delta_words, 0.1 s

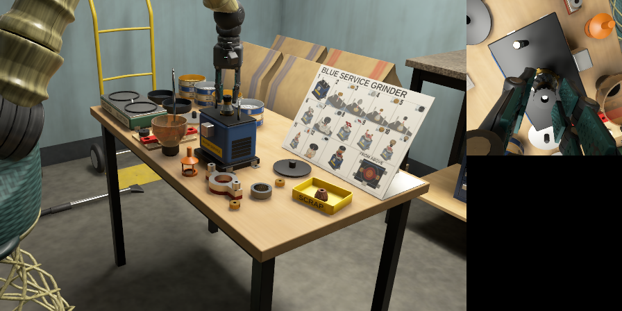R -7 401 1315, 0 100 -1, -99 0 12, 31. Base. Camera 611, 1 41 91, 100 -2 0

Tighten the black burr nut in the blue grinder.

R up 1 ccw 28 B500500500
